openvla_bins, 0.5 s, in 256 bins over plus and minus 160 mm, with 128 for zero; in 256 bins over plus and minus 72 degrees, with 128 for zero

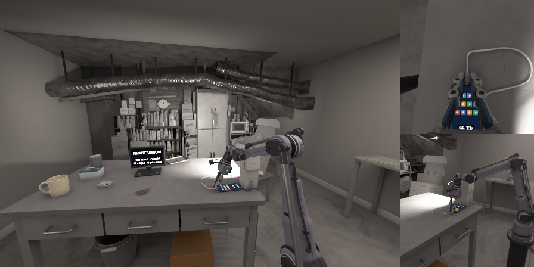R 95 312 799, -36 93 9, -16 -16 97, 11. Camera 465, 0 -99 -17

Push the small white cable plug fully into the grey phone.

137 128 129 128 128 128 1
